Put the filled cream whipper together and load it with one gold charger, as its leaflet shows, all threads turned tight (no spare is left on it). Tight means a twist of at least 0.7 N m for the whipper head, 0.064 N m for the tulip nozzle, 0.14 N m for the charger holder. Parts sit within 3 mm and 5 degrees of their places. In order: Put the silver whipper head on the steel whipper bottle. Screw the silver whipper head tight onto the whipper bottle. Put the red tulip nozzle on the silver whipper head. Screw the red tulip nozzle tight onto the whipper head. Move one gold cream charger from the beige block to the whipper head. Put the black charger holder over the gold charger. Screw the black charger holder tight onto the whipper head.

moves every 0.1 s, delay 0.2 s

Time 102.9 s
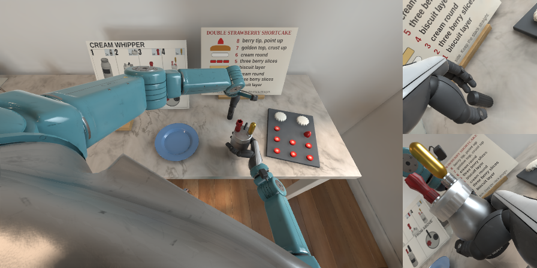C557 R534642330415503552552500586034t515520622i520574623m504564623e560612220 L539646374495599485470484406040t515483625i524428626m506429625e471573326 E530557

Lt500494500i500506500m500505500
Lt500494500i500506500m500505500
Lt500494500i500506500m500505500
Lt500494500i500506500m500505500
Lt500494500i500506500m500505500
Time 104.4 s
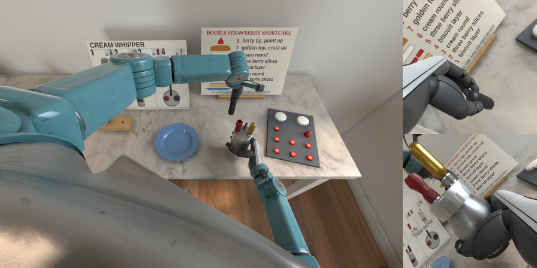C557 R534642330415503552552501586034t515520622i521574624m504564623e560612220 L538626367497599485477484404017t515471624i524440626m506439625e463566331 E530557

L495444472499491500500e495477508
L494445472499491501500
L495445472499491501500
L495444471499491500500e508474504
L498447469499490500500e510461504
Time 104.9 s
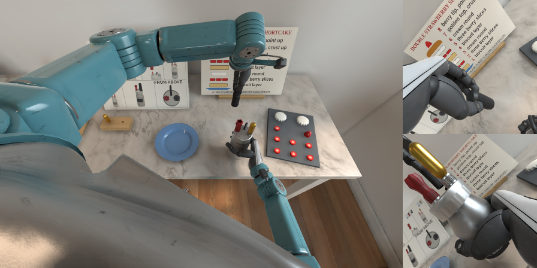C557 R534641330414503552552500586034t515520622i521574624m504564623e560612220 L535596352500599484493484402017t515471624i524440626m506439625e460555334 E530557

L508459462499484500500e523453501
L518475455499478500500e537455495
L523495454499476500500e542466490
L522511460499479500500e540477487
L513522476499488500500e524487491
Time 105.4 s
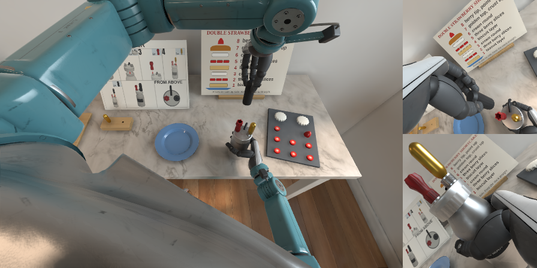C557 R533642330415503552552500586034t515520622i521574624m504564623e560612220 L540579331506599484524484404017t515471624i524440626m506439625e473534333 E530557

L505524491e510496496
L500517499499499500500e503501499
hold
hold
hold
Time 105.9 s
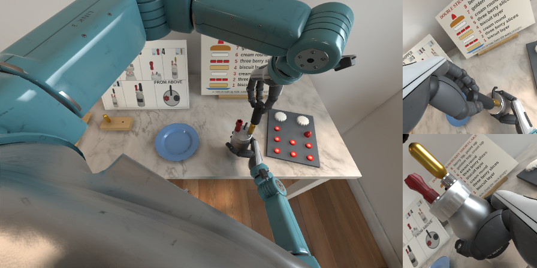C557 R534641330415504552552500586034t515520622i521574624m504564623e560612220 L544588325507599484535483408017t515471624i524440626m506439625e480531331 E530557

hold
hold
L502501499505500501500e508492496
L503502498509500502500e512486493
L502505498507500502500
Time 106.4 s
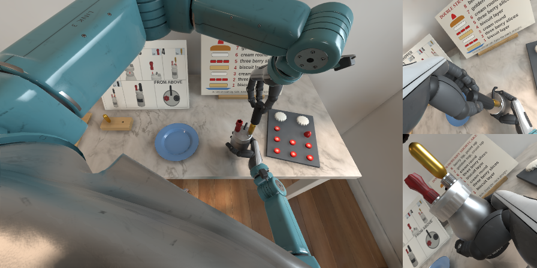C557 R534641330415504552552500586034t515520622i521574624m504564623e560612220 L544588325507599487535485407017t515471624i524440626m506439625e481530330 E530557

L501508500
L499508501
L500507500
L500511500
L500517500
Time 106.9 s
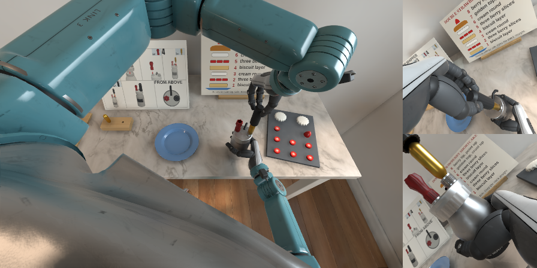C557 R534642330415504552552501586034t515520622i521574624m504564623e560612220 L545591325505600493535492407017t515471624i524440626m506439625e484530329 E530557

L500519500e504507499
L500520500
L500519500
L500518500
L500514500
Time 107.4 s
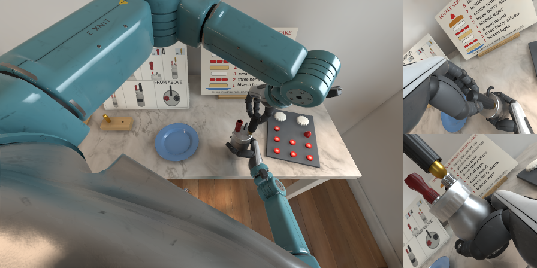C557 R534642330415504552552500586034t515520622i521574624m504564623e560612220 L545601325505600493535492407017t515471624i524440626m506439625e485534329 E530557

L500509500
L500506500
L500505500
hold
hold
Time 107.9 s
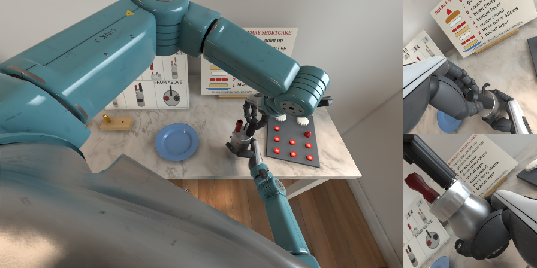C557 R534642330415503552552501586034t515520622i521574624m504564623e560612220 L545606325505600493535492407017t515472624i524440626m506439625e486537329 E530557

hold
L500502501500514500500
L500502501501529500500
L500502501501543499500e474489510
L500502501501552499500
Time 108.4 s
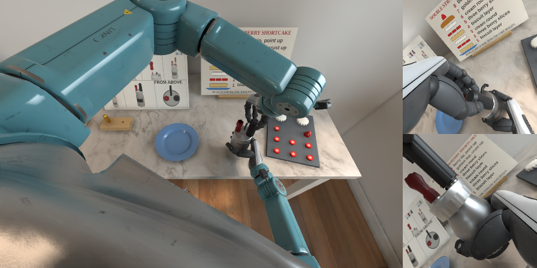C557 R534642330415503552552501586034t515520622i521574624m504564623e560612220 L545606325504600493516493402017t515472624i524441625m506440625e483536330 E530557

L500502501501556500500e461491511
L500502500501557500500
L500502500501557500500e462493507
L500502500501555499500
L500503500501547499500e483486500
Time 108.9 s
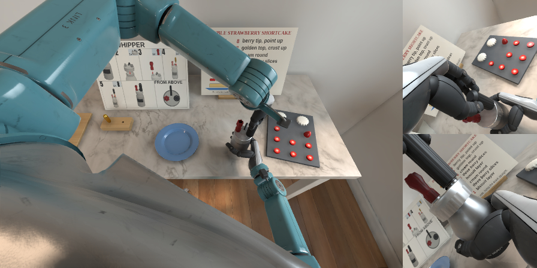C557 R534642330415503552552501586034t515520622i521574624m504564623e560612220 L546606324497600494425494434017t516472624i524441625m506440625e464531335 E530557

L499503500501539499500
L499502500500534500500
L499502501500532500500
L500502501501531499500e496515503
L500502500501531499500e493533505
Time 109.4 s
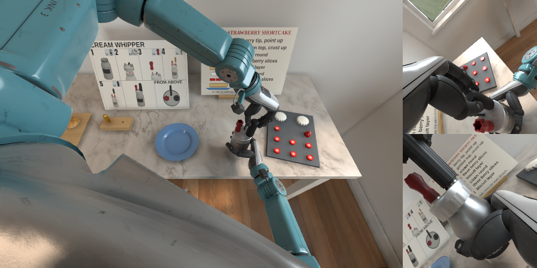C557 R534641330415503552552501586034t515520622i521574624m504564623e560612220 L546606324495600499400495500017t516472624i524441626m506440625e460525335 E530557

L499502500501532500500e495542504
L499502500500538500500e503545501
L499502500500545500500t500481495
L499502500501551499500
L498503500501554499500
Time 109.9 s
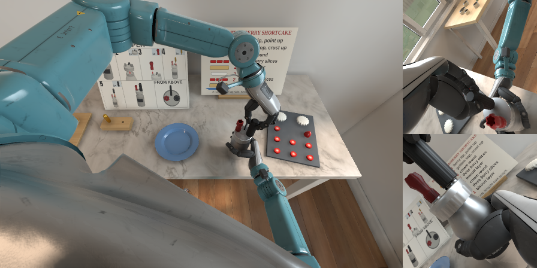C557 R534642330415503552552501586034t516520622i521574624m504564623e560612220 L546606324496600503422495562017t516472624i524440626m506440625e461544336 E530557

L498502500501556500500e545507489
L499502500501557500500
Rt501532492i499483497m501487495 L499502500501551500500
L499502500501542500500e535494486
L499502501501528500500
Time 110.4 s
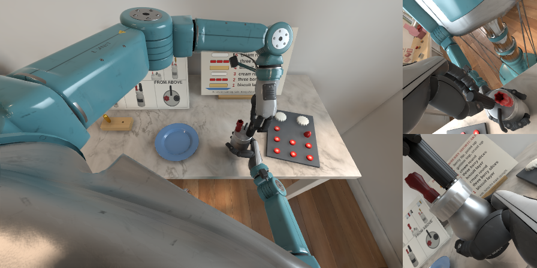C557 R533642330414503552552501586034t515520622i521574623m505564623e560612220 L545606323502600506508494599017t515472624i524441626m506440625e482548330 E530557

L499502501500513500500
hold
hold
Lt500482495
L500501500t500491498i499505498m500504498
